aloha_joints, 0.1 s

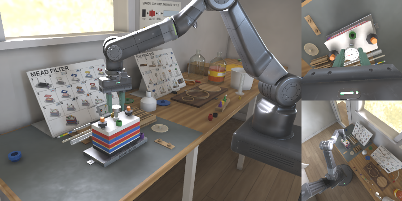R joints -48 51 61 0 69 67, 523 417 175, 0 0 -100, 33 94 0, 36. Torso joints 445. Base. Camera -84 972 522, 58 -73 -36, -78 -63 3
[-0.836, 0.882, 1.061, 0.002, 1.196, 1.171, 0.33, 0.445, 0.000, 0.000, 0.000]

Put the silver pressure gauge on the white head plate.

[-0.837, 0.885, 1.059, -0.001, 1.199, 1.696, 0.22, 0.445, 0.000, 0.000, 0.000]
